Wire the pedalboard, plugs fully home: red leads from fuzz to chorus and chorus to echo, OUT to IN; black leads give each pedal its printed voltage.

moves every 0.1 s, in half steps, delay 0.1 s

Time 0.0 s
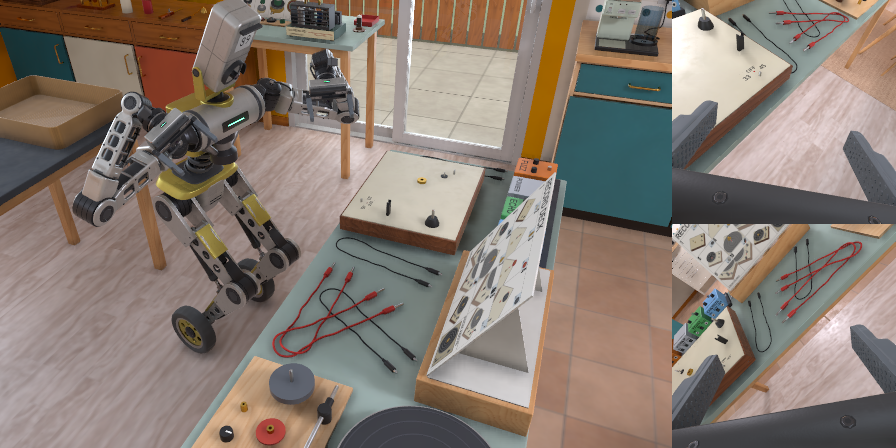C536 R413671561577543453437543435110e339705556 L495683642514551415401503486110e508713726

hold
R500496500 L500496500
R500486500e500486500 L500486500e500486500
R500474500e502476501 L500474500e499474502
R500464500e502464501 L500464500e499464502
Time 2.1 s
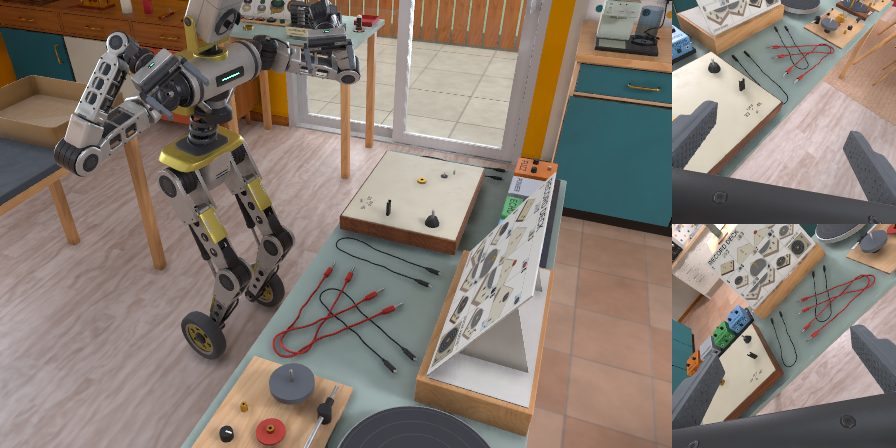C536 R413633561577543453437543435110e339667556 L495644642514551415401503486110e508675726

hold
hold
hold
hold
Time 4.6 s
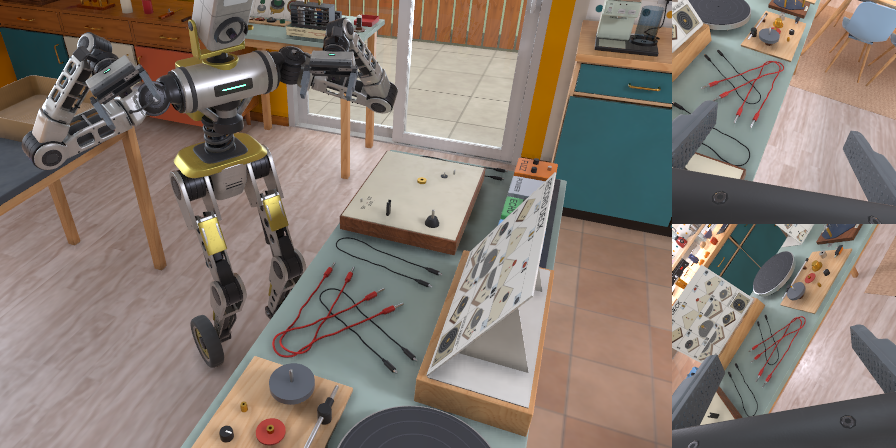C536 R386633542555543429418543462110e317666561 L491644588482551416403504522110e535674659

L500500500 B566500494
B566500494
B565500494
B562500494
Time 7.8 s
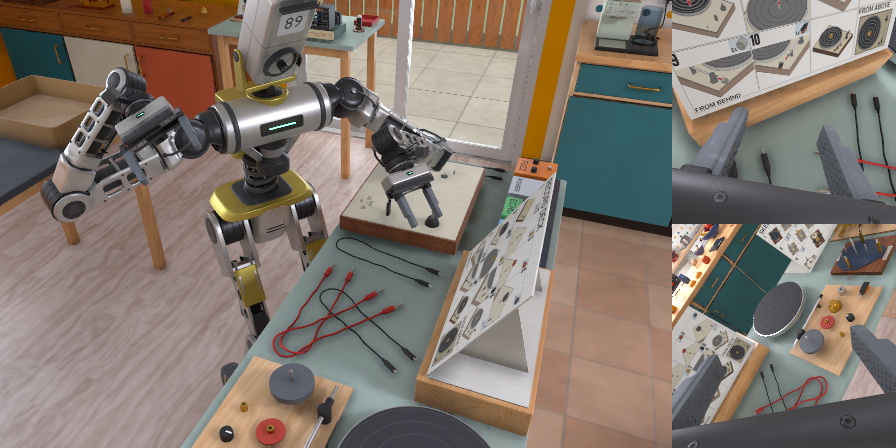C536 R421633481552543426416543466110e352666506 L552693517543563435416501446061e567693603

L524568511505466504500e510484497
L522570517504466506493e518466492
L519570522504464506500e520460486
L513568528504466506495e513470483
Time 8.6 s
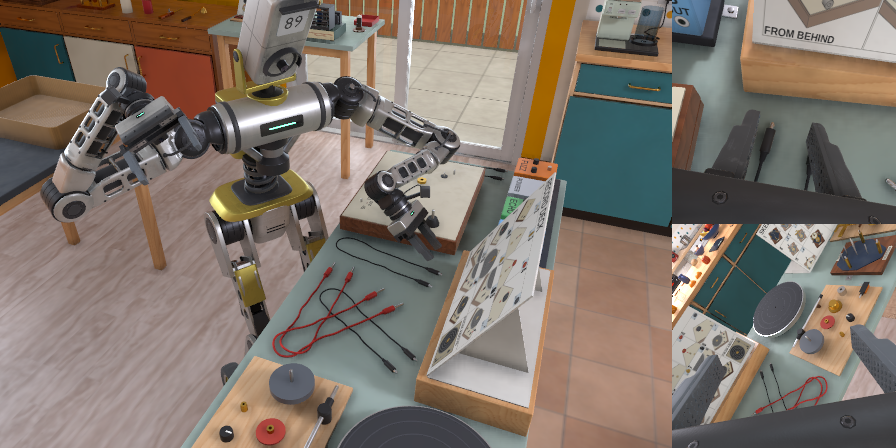C536 R421633481552543426416543466110e352666506 L560721525563569464451500413042e571685600

L501514509
L501504503500498500497
L498500499500500500497
L498500499
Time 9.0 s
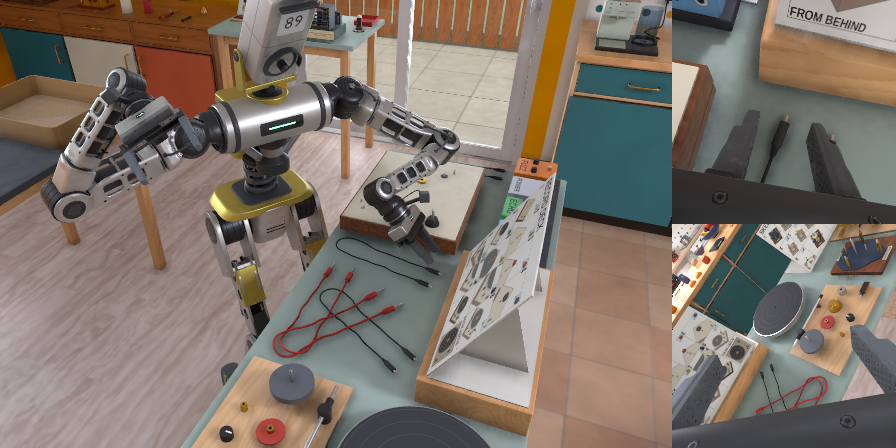C536 R421633481552543426416543466110e352666506 L560727528565570471459500409039e571685600

hold
hold
L505514498502500501494e503496499
L508528495502502501488e505490498
L509536493e507486494
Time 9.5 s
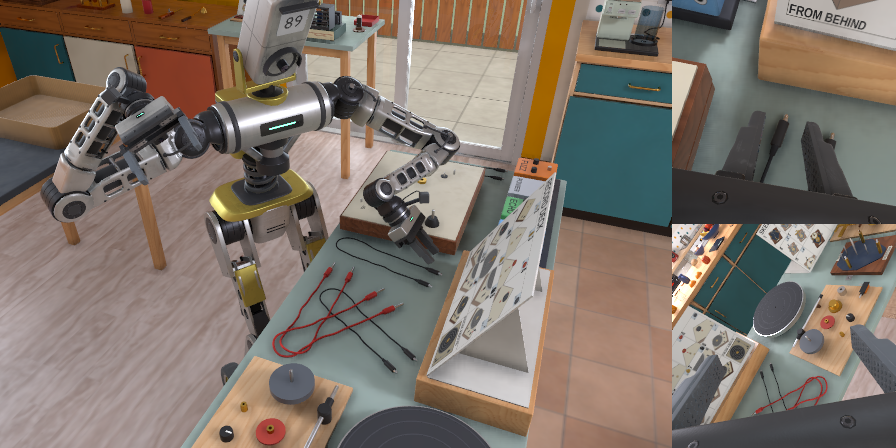C536 R421633481552543426416543466110e352666506 L560728528564571471459500409033e571685600

L508536495500502500500e505484491
L503530497e505488493
L500522500e503492493
L500512500e501496496
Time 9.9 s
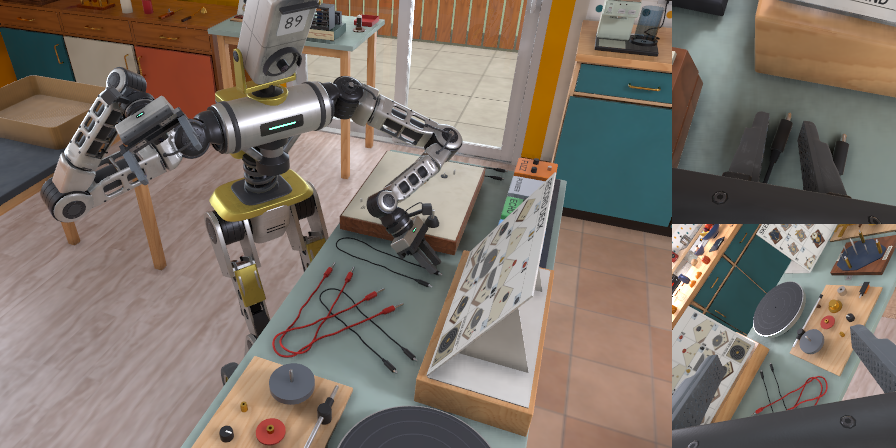C536 R421633481552543426416543466110e352666506 L562735527564571470457500410027e572682598

Le502498501
hold
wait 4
L500502500
L498504499
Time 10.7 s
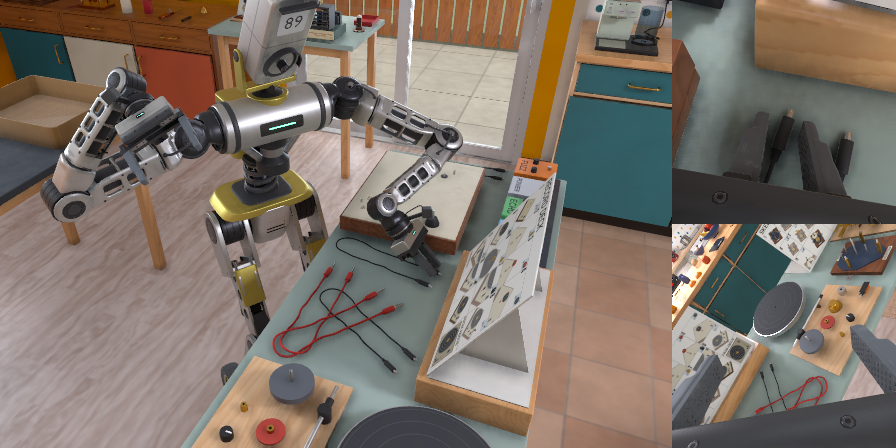C536 R421633481552543426416543466110e352666506 L562737527564571470457500410027e572682597

L498506499
Le503496499
L500504500
L500506500
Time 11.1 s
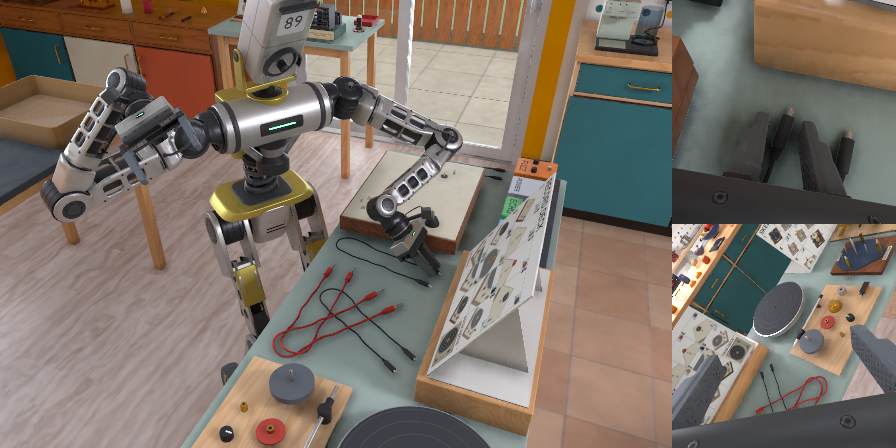C536 R421633481552543426416543466110e352666506 L562737527564571470457500410027e572682597

L500500500
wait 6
L499500502
L501500503497502501473
hold
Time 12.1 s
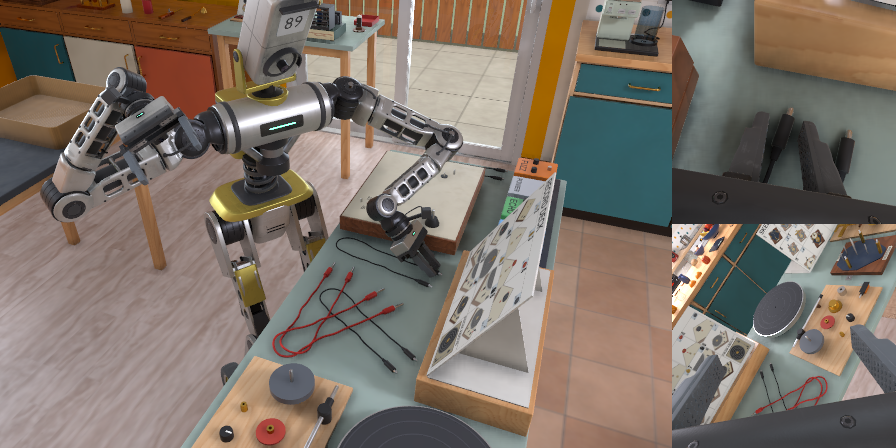C536 R421633481552543426416543466110e352666506 L562737527564571470457500410027e572681597

L500500500500500500500
hold
hold
hold
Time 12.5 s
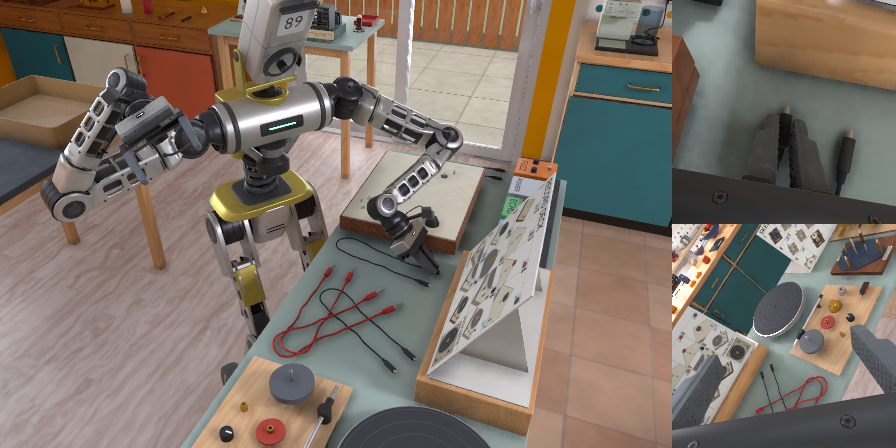C536 R421633481552543426416543466110e352666506 L562737527564571469457500410011e572681598

L500476500
L502450501
L507426503
L516416508500498500500e517456513
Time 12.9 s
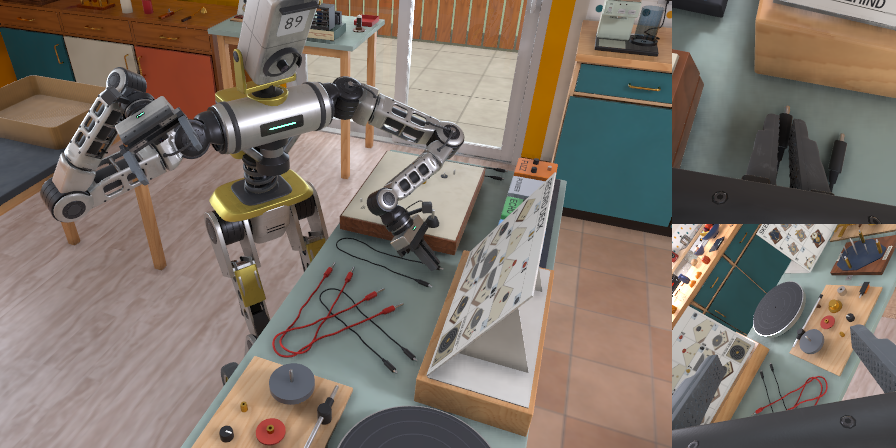C536 R421633481552543426416543466110e352666506 L562732527564571469457499410011e573679598

L537422520500496500500
L556438532500494500500
L573472545502494501500
L580500554500494500500
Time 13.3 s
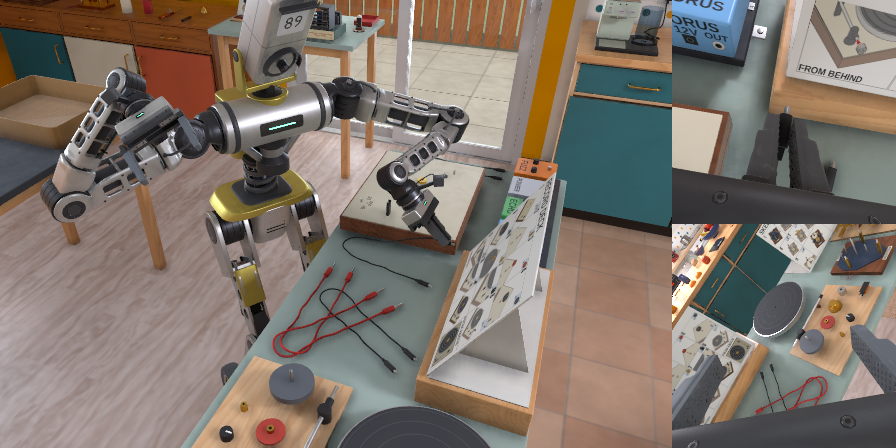C536 R421633481552543426416543466110e352666506 L568717531564571470458499409011e577669606

L570508569
L556506583
L549502591
L546502592
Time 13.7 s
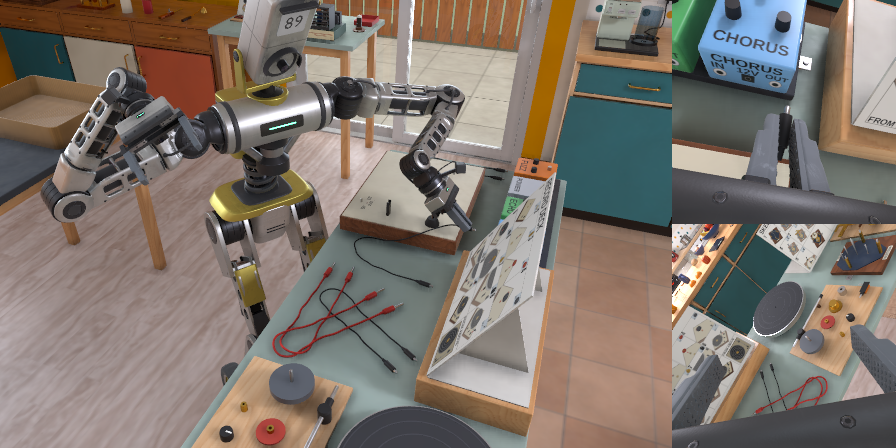C536 R421633481552543426416543466110e352666506 L584716544565571472462499408011e576663628

L547502590
L547502590
L547504590
L547514586e450462565
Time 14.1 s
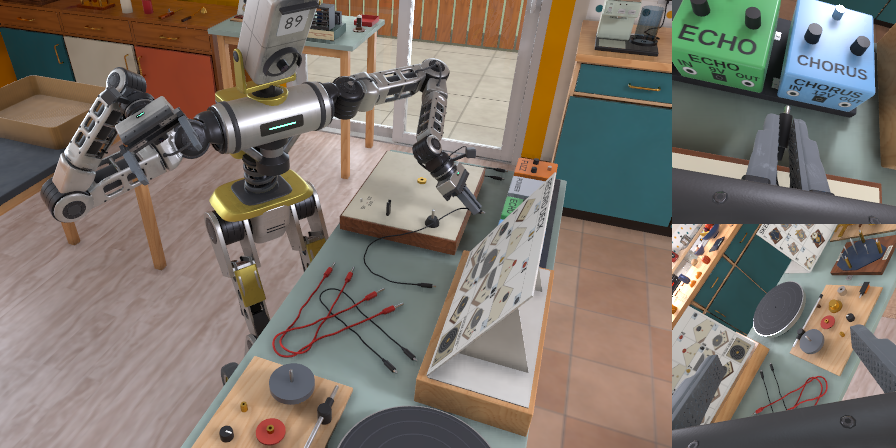C536 R421633481552543426416543466110e352666506 L595716568565571472461499408011e567652650

L537538561
L527554531
L515546512502498501500e509514493
L506524502e504520500
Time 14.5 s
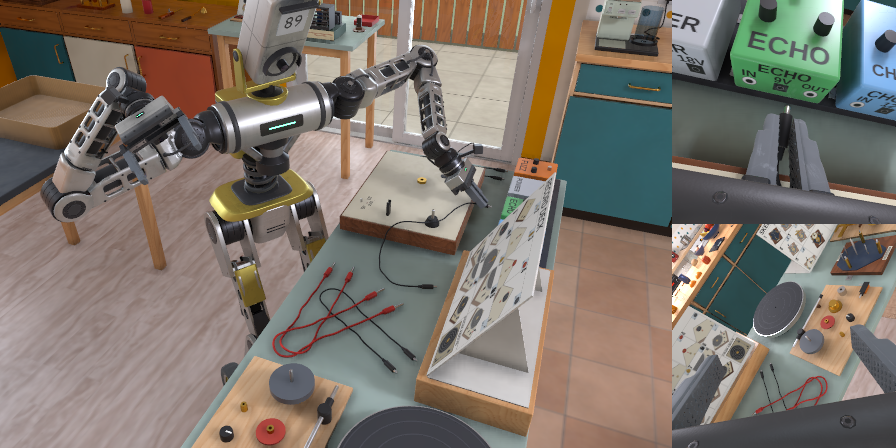C536 R421633481552543426416543466110e352666506 L603724581565571472461499408011e561647658

L502512501501500498500e499526504
Re499498502 L503510503501500498500e491530512
Re500500500 L502514501e488540515
L500512496e489536511
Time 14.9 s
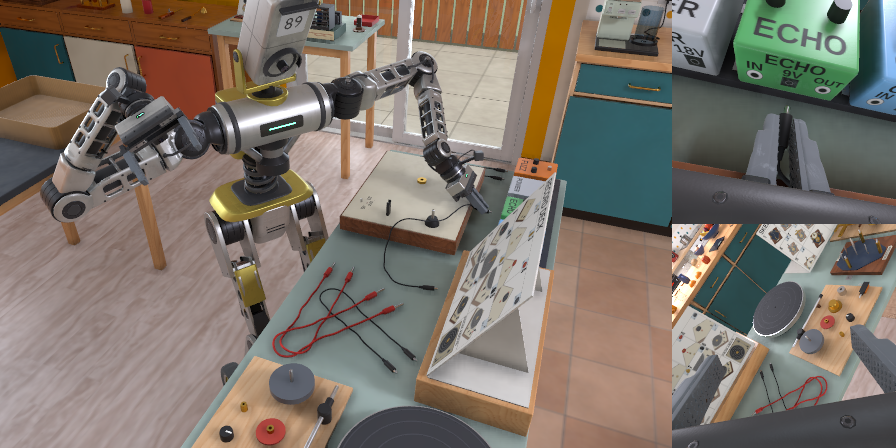C536 R421633481552543426416543466110e352666506 L604727582566571473462500407011e560653659

hold
L498502499
hold
hold
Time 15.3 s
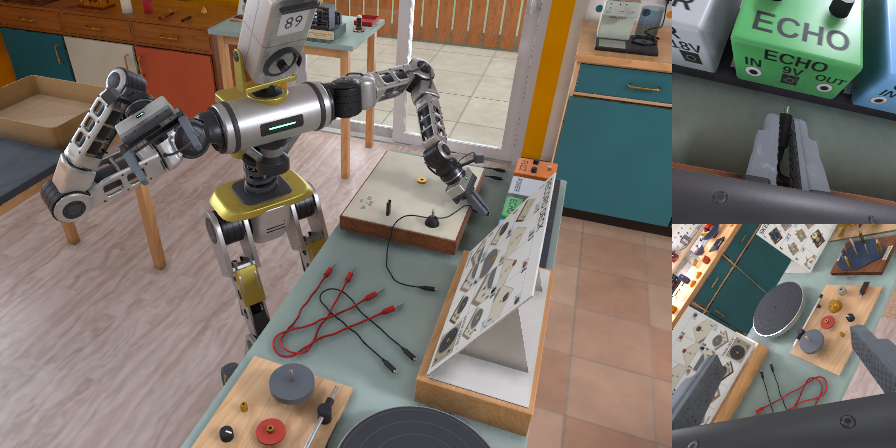C536 R421633481552543426416543466110e352666506 L604729581566571473462500407011e559657660

L510500497
L521498495
L524498494
L517500494
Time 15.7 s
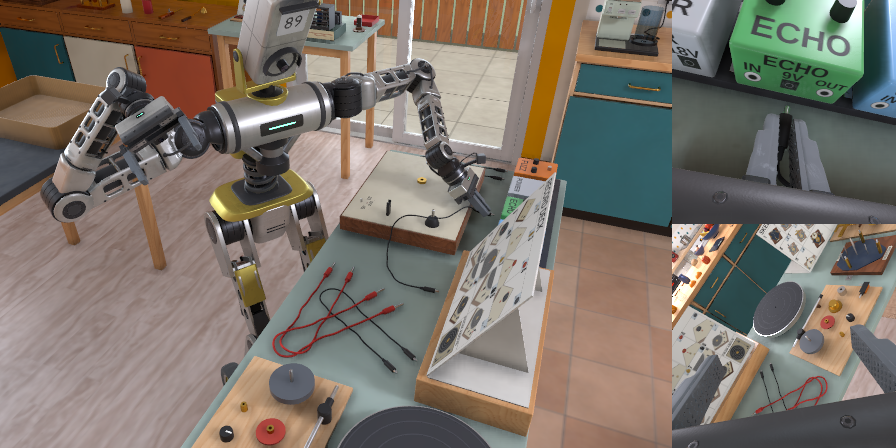C536 R421633481552543426416543466110e352666506 L606729581565571473462500407011e560657659

hold
hold
hold
L502500501
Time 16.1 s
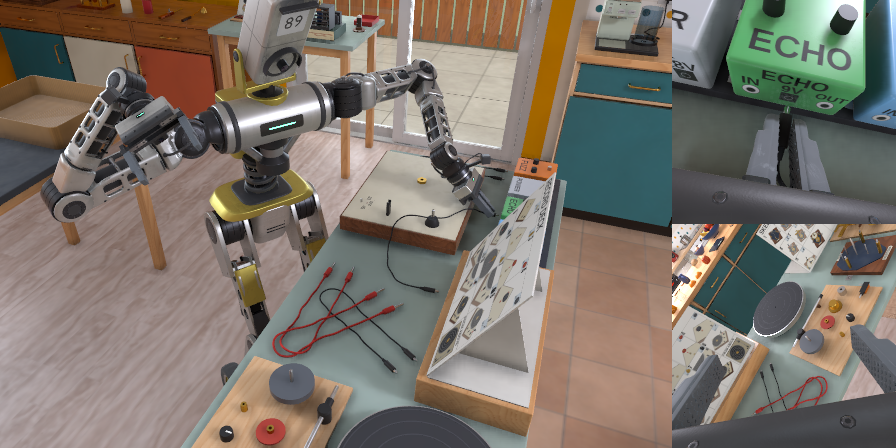C536 R421633481552543426416543466110e352666506 L609729580565571473462500407011e561657658

L504500500
L505498498
L508498496
L510500497
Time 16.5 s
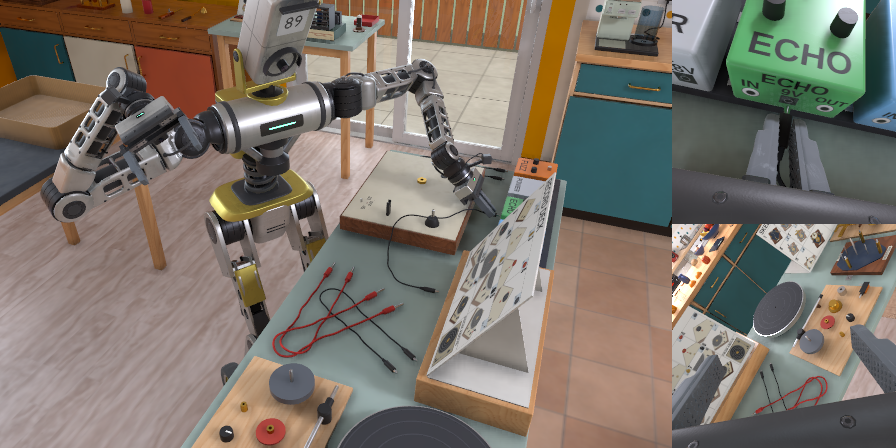C536 R421633481552543426416543466110e352666506 L610729580565571473462500407011e561657658

L510500495
L508500495
L510500495
L513500494
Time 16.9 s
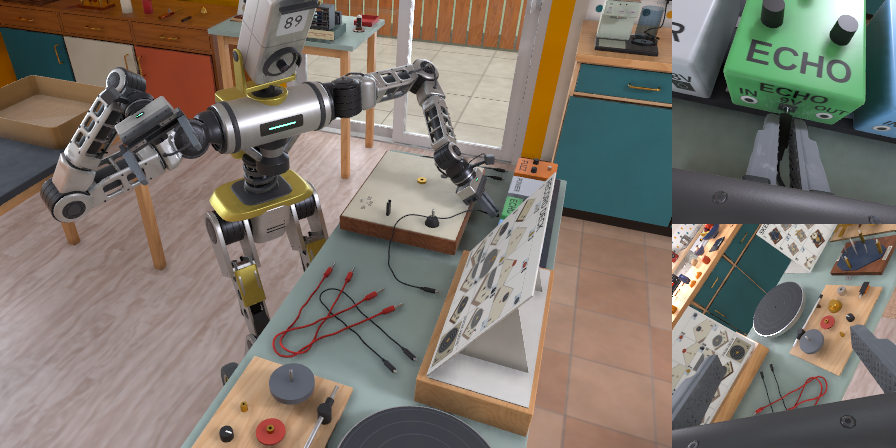C536 R421633481552543426416543466110e352666506 L611729579565571474462500407010e562657657

L515500493498502499500
L515500493
L518500492
L515500493
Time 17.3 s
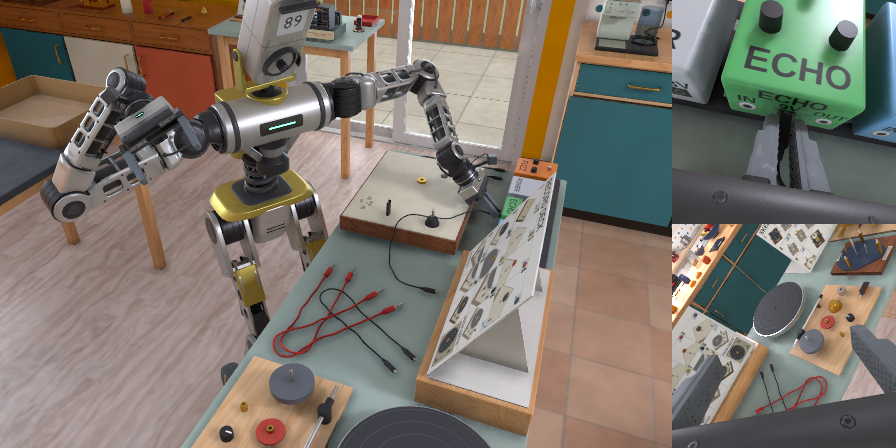C536 R421633481552543426416543466110e352666506 L613729579565571473462500408011e562657656

L513500494
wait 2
L507500498498500499500
L503500499500500500511
L500500500500500500500
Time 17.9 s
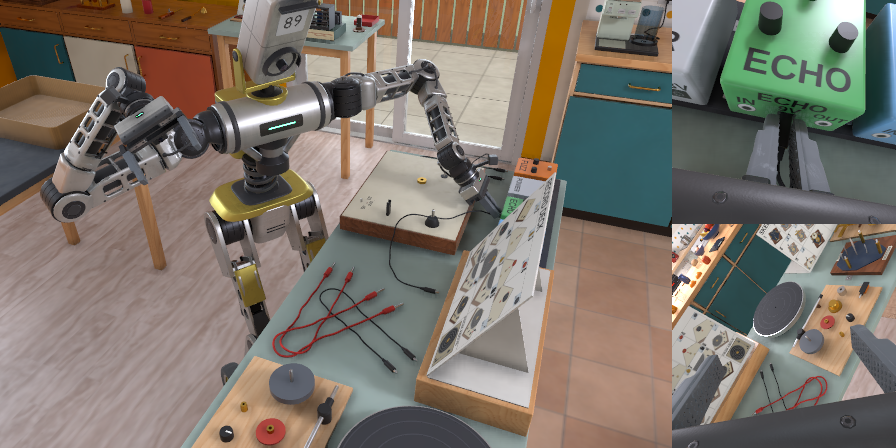C536 R421633481552543426416543466110e352666506 L613729579564572473462500408010e562657656

hold
hold
L497498501
L492480504
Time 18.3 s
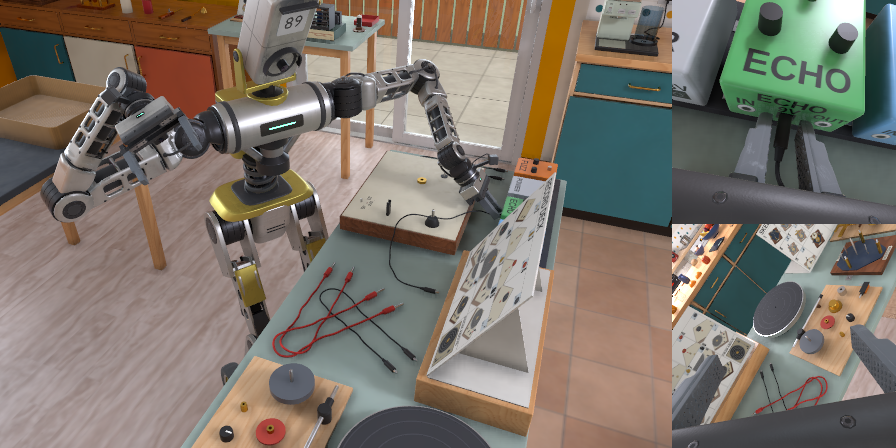C536 R421633481552543426416543466110e352666506 L613729579564572473462499408021e562657656

L484460503500500500503
L466452489
L448452474500502500503
L435462458
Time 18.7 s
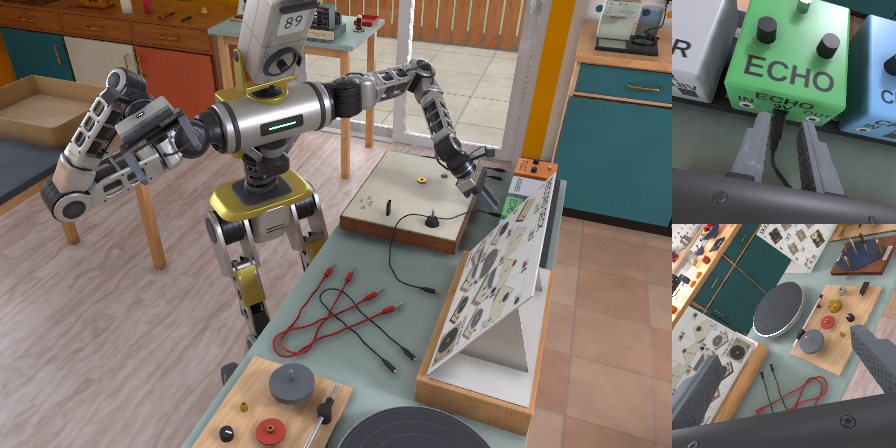C536 R421633481552543426416543466110e352666506 L610723579564572473462499408024e560657659

L428474447500502500503
L426478440
L426478440500500500503
L424478441
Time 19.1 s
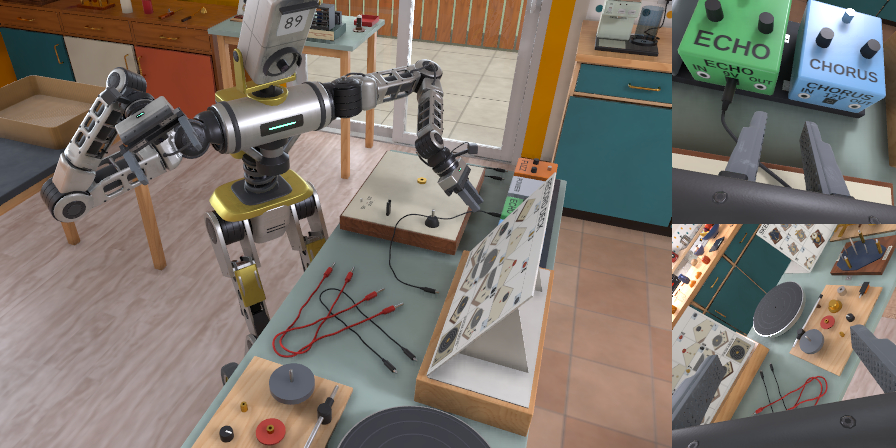C536 R421633481552543426416543466110e352666506 L593714567564571472460499408030e566656652

L424480441501502498503
Re500500500 L426480442e540482389
L428480443500502500503e531476383
L434480447
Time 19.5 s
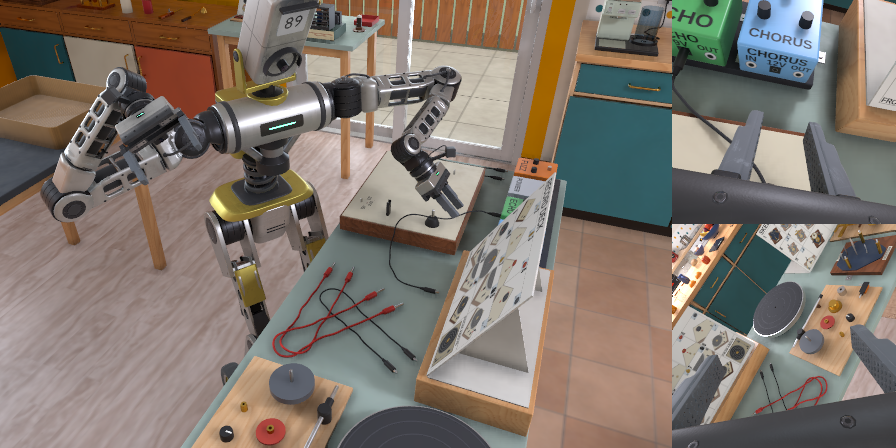C536 R421633481552543426416542466110e352666506 L578710555564571471459500409036e576653630

L442482455
L455488466
L471492476
L485496488
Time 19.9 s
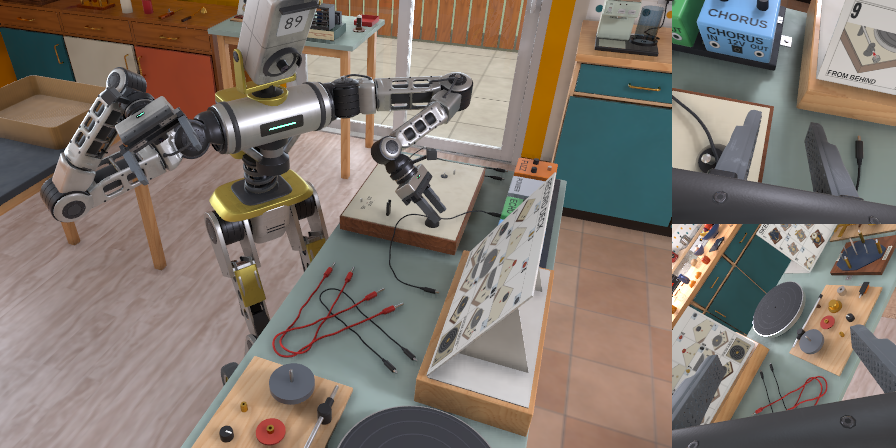C536 R421633481552543426416543466110e352666506 L564706544564571471459500409039e579649608

hold
hold
L496514482
L491528460
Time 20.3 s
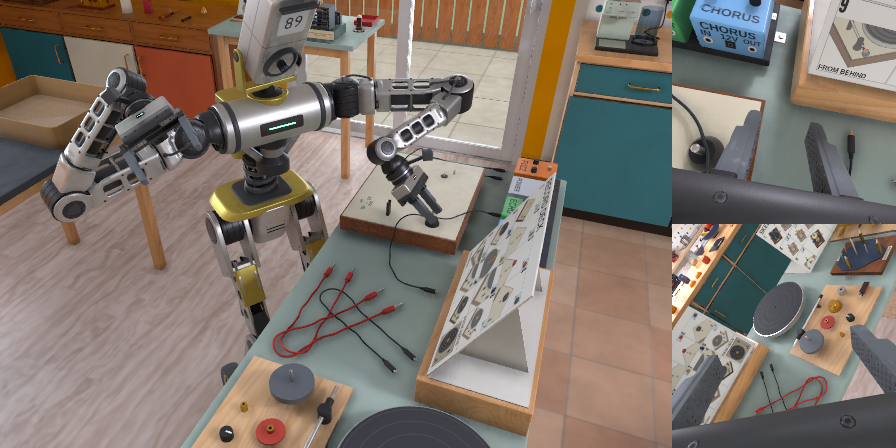C536 R421633481552543426416543466110e352666506 L562705542564571471459499409039e579649605

L488542442
L483550432e482520416
L481556425500498500500e474522411
L482556423
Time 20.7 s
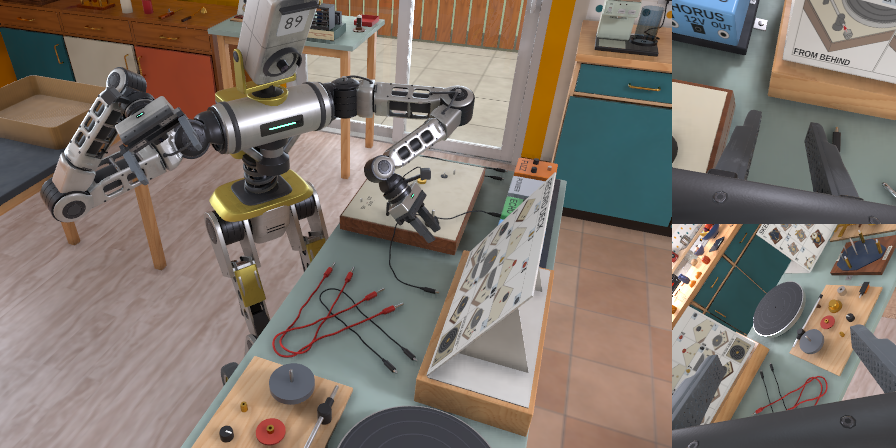C536 R421633481552543426416543466110e352666506 L559714530564571471459500409039e577653590

L483552427
L485546437
L488534453500500500500
L492522469
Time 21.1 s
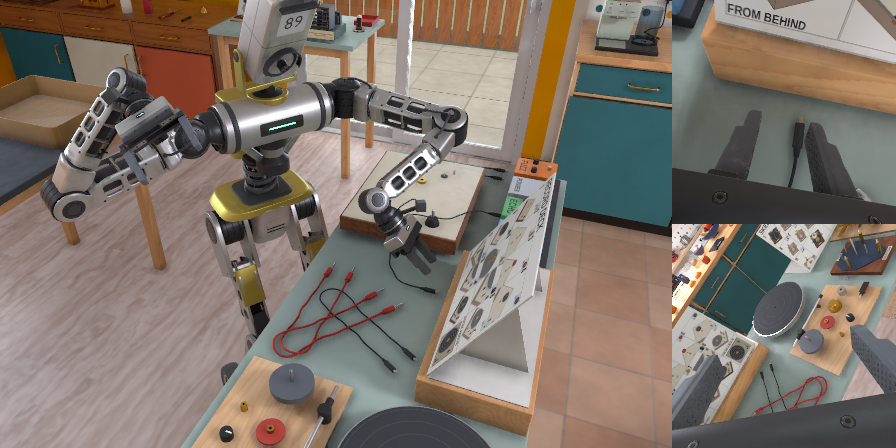C536 R421633481552543426416543466110e352666506 L556726514565571472460500408039e570659574

L495512485
hold
hold
hold
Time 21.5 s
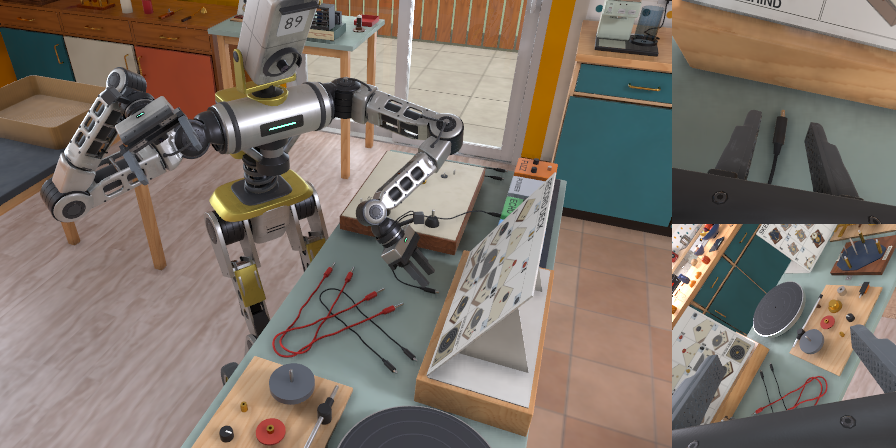C536 R421633481552543426416543466110e352666506 L555729510565571472460500408039e568662571

L506512496498498499491
L510524495498498499488
L508530496
L505530498
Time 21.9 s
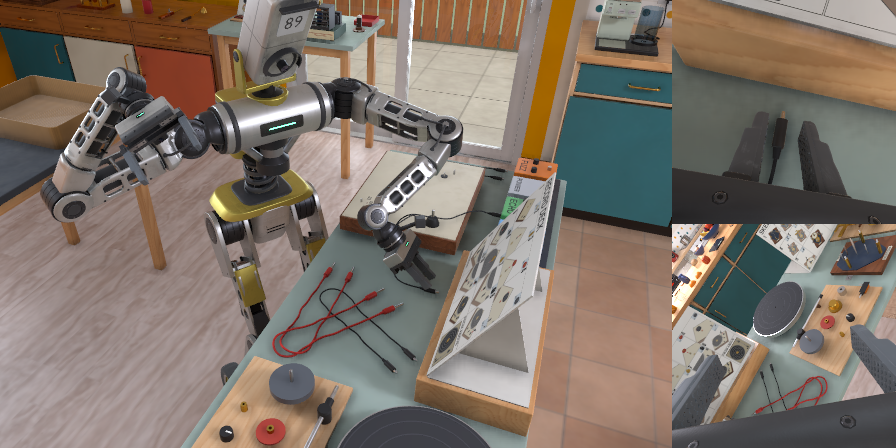C536 R421633481552543426416543466110e352666506 L556732509565570472461500408027e567663571

L503524499
L500516500
L497508501
L500502500
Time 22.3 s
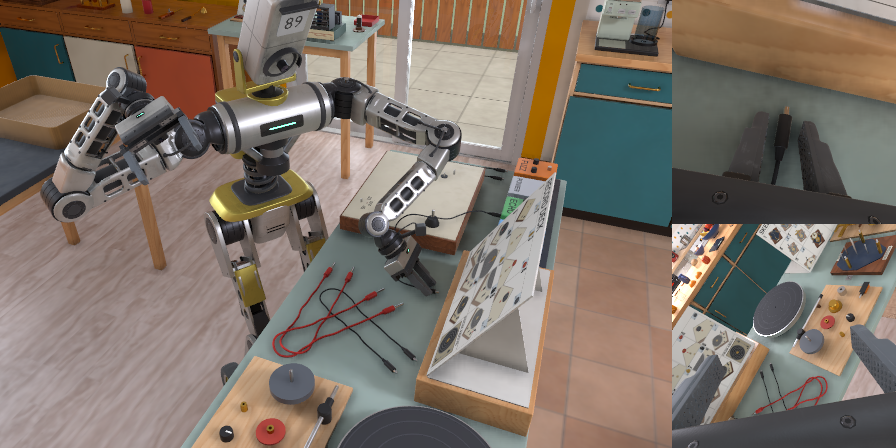C536 R421633481552543426416543466110e352666506 L557737509565570472461500408027e567666570

hold
L500500500500500500473
hold
hold
hold
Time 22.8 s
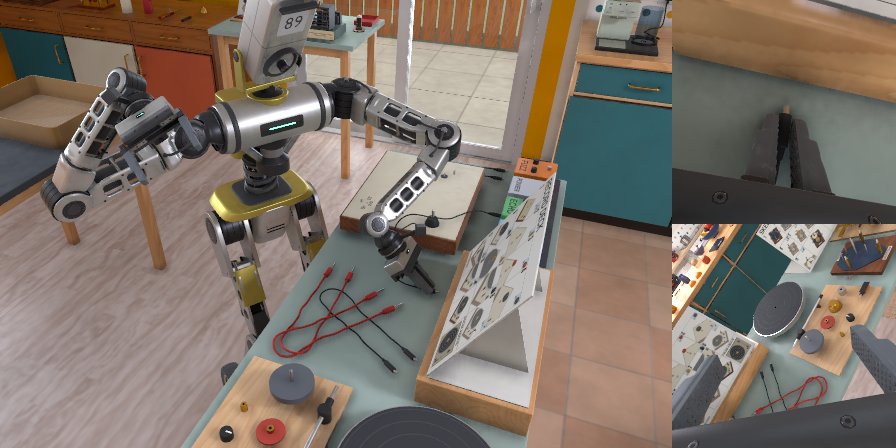C536 R421633481552543426416543466110e352666506 L557737509565570472461500408011e567666570

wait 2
L500476500
L502452501e511466506
L509430510
L518420522
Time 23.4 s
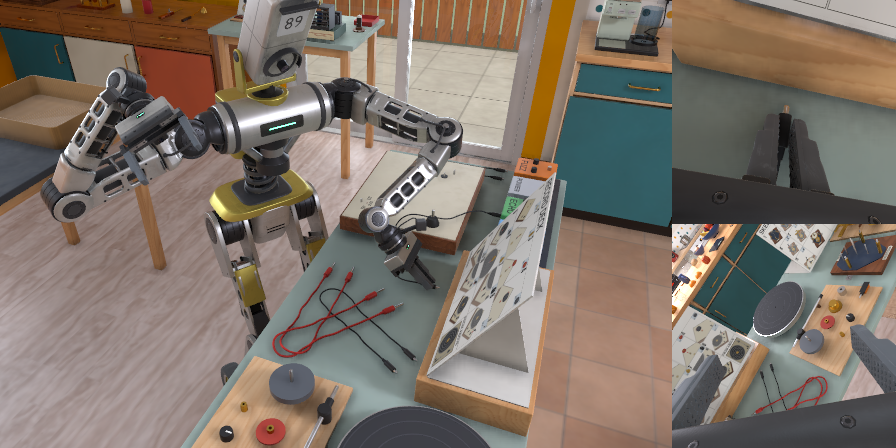C536 R421633481552543426416543466110e352666506 L557732509565570472461499408011e568663571

L533424536
L547438552
L557462564502498501500
L562486573e531482599
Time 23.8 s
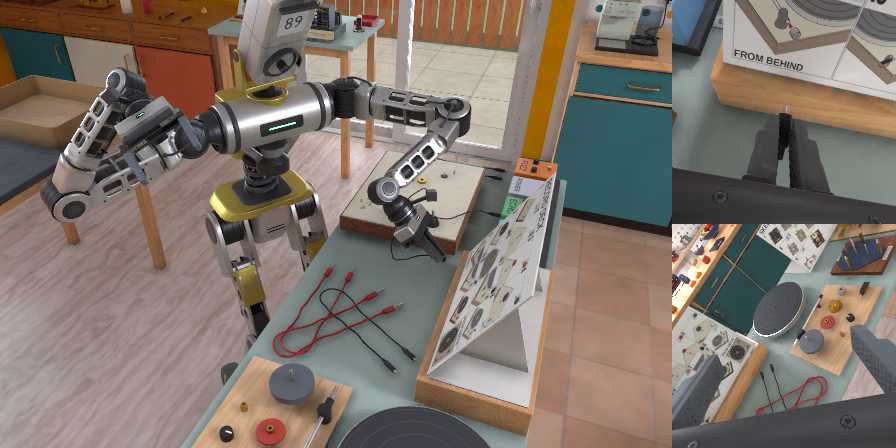C536 R421633481552543426416543466110e352666506 L563716517565570472461499408011e574654583

L565500576e523492605
L565506576e515496608
L561508581
L554506584
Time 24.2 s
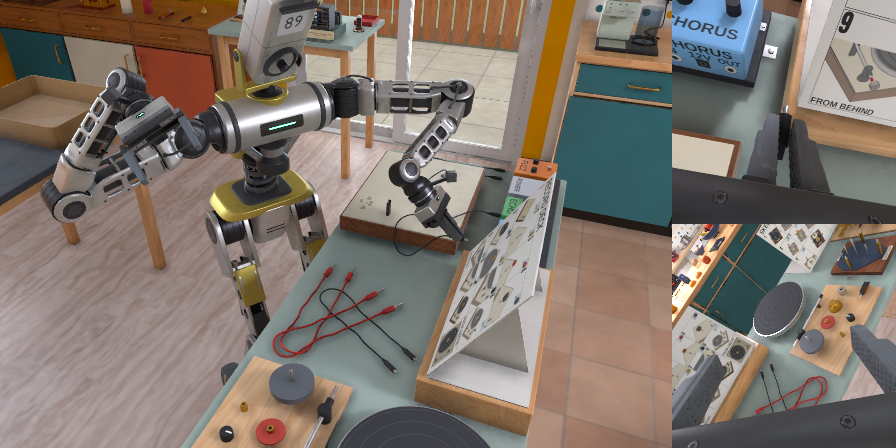C536 R421633481552543426416543466110e352667506 L578714534565571473462500408011e579652606

L550504587
L547502590
L547500590
L547500590
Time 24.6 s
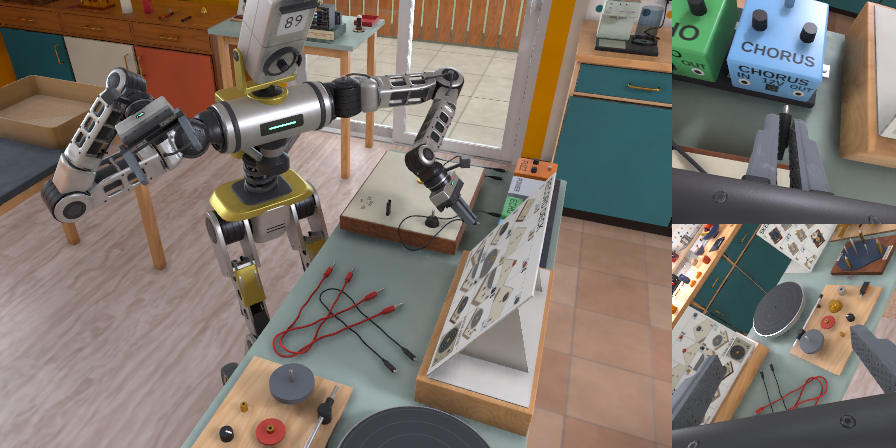C536 R421633481552543426416543466110e352667506 L589715554565571473462500408011e575654633

L545500590e434516612
L545500590e428516601
L548502589e424516589
L547502590
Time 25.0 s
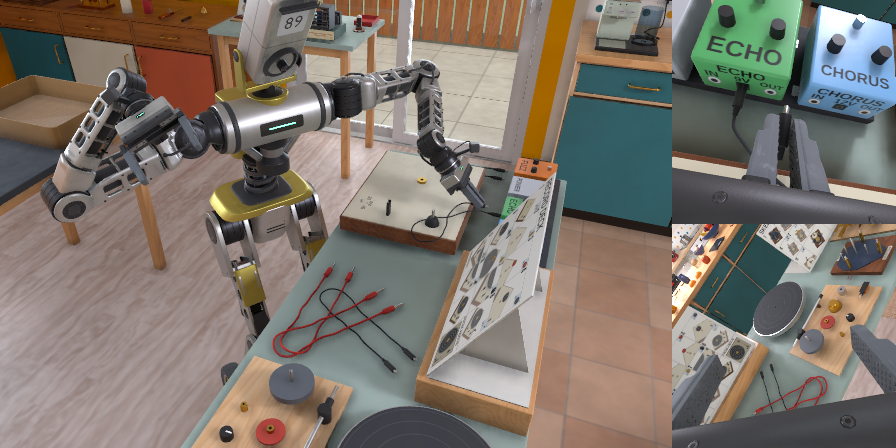C536 R421633481552543426416542466110e352666506 L599715574565571473462500408011e561657658

L547500590498498499500
L547500590
L547500590
L547502590
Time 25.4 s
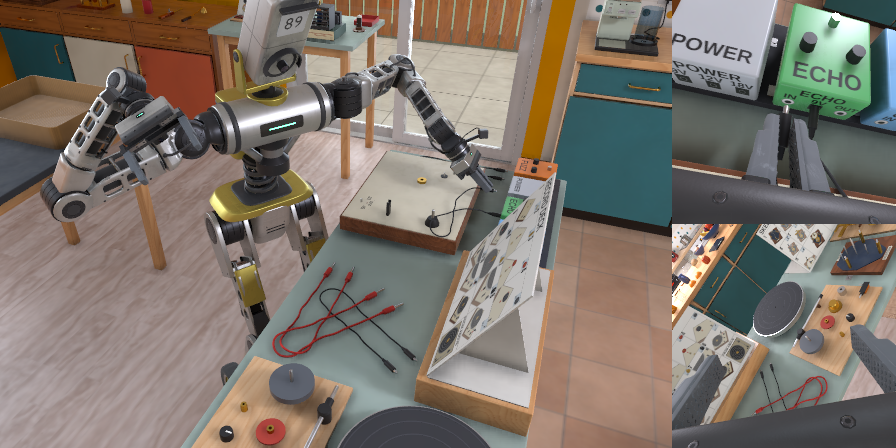C536 R421633481552543426416543466110e352666506 L608716592566570473462499407011e544657672

L548506589
L546514582
L535536556
L524558528
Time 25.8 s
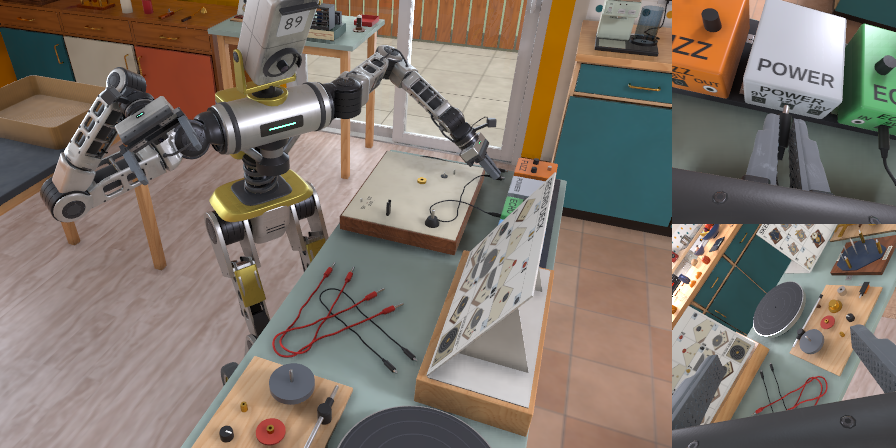C536 R421633481552543426416543466110e352666506 L618717611566571473462499407011e536651677

L514554509
L506538500
L501520498
hold
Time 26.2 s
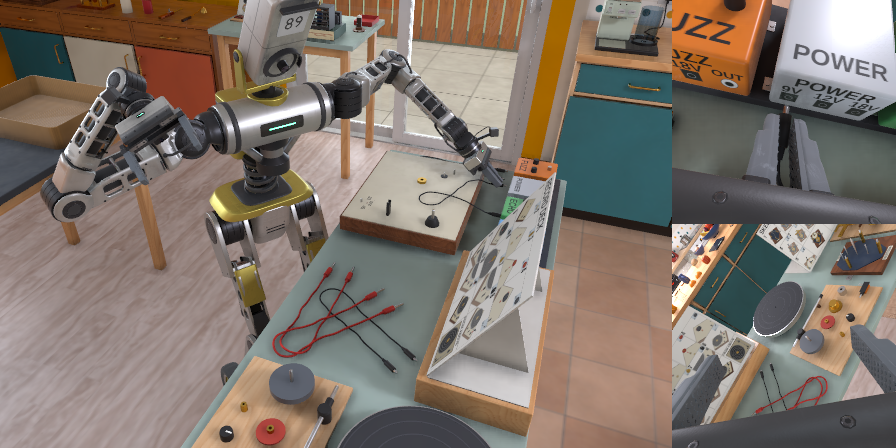C536 R421633481552543426416543466110e352666506 L623728617566570473462500407011e539656675

L500500500
hold
hold
L504500500
L507500498
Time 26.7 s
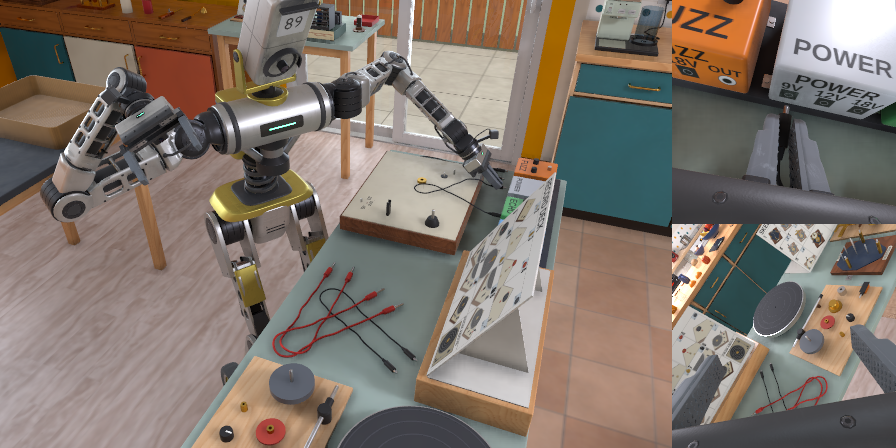C536 R421633481552543426416543466110e352666506 L623729617566570473462500407011e540656675

L510500497
L510500495
L510500495
L510500495
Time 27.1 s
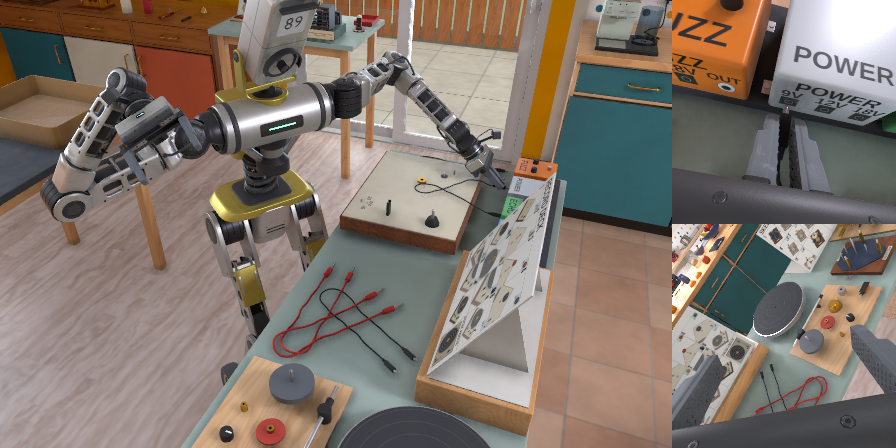C536 R421633481552543426416543466110e352666506 L625729616566571473462500407011e541656674

L510500495
L512500496
L513500494
L515500495
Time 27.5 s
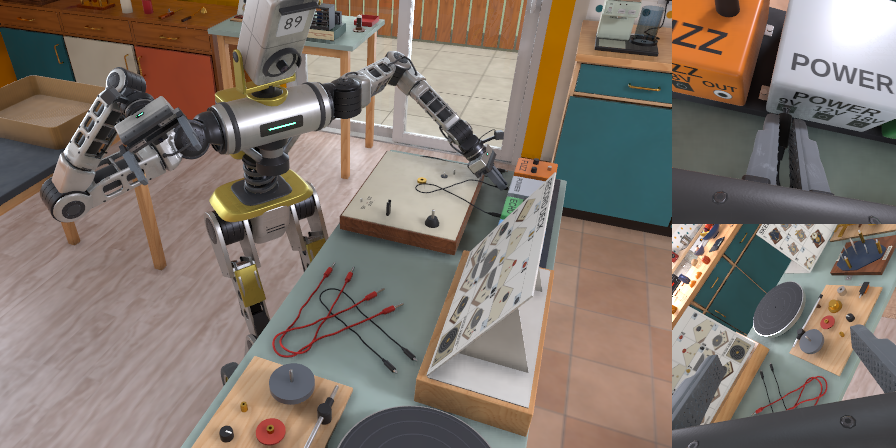C536 R421633481552543426416543466110e352666506 L626729616565571473462500407010e543656673

L517500494
L520500493
L515500495
hold
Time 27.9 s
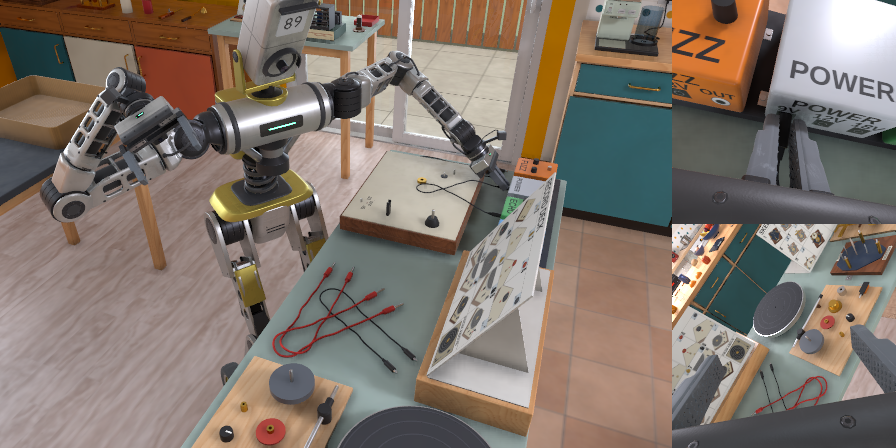C536 R421633481552543426416543466110e352666506 L628729615565571473462500407010e545655672

hold
L507500498
L502500501500500500511
L500500500
hold
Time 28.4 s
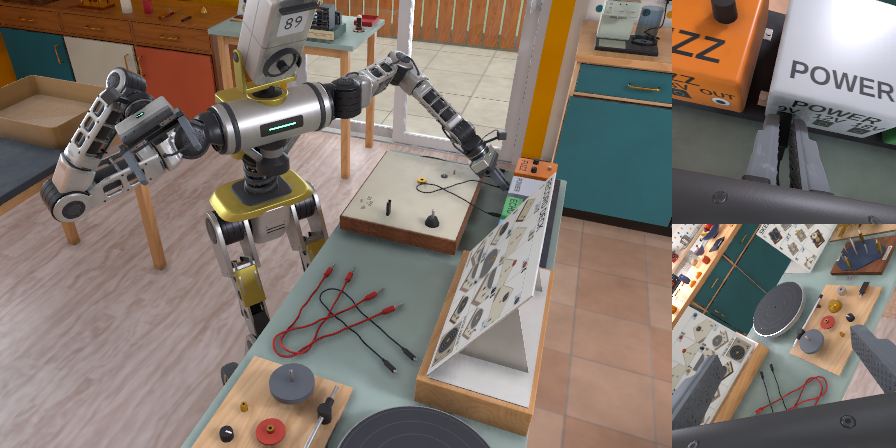C536 R421633481552543426416543466110e352666506 L628729615564572473462499407019e545655672

hold
L500496500
L493482502
L488466508499500502504
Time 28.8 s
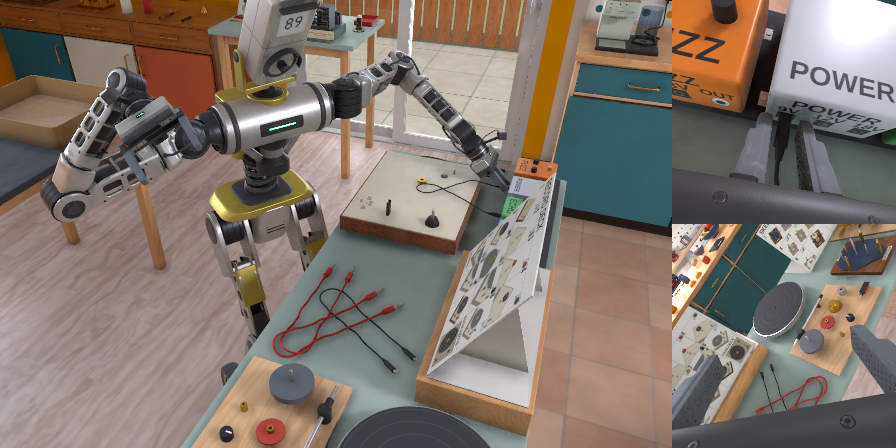C536 R421633481552543426416543466110e352666506 L628729615565572473462500407021e545655672

L489466530503500510500
L492478548508502518505e490446503
L503498559512502524500
L510514566514502526504
